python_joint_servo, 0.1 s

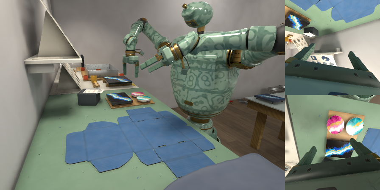R joints 25 125 -16 142 -88 75 -164, 311 -363 167, 0 0 -100, 0 100 0, 110. L joints 122 41 -99 126 69 -45 51, 512 4 272, 54 -67 -50, 84 48 26, 110. Torso joints 239. Base. Camera 1040 552 391, -65 -70 -30, -74 67 2
right.servo_j([0.441, 2.181, -0.276, 2.473, -1.543, 1.316, -2.859])
right.gripper.move(0.110)
left.servo_j([2.130, 0.721, -1.737, 2.204, 1.209, -0.784, 0.891])
left.gripper.move(0.110)
torso.move(0.239)
base.move(0.000, 0.000, 0.000)

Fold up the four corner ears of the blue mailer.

right.servo_j([0.435, 2.179, -0.275, 2.473, -1.547, 1.313, -2.855])
left.servo_j([2.124, 0.760, -1.747, 2.238, 1.500, -1.055, 1.180])
torso.move(0.241)
